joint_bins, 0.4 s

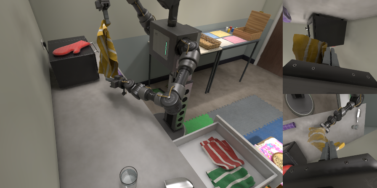R joints 146 2 -115 61 -69 71 -16, 510 -1 1456, 1 40 -91, 1 91 40, 3. L joints 62 40 -88 113 6 -12 53, 560 12 1081, 49 -87 -11, 87 46 19, 2. Torso joints 807. Camera 780 1005 1739, -34 -70 -63, -90 44 0

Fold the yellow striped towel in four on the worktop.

125 135 137 136 123 120 133 0 137 136 129 133 114 132 142 5 128
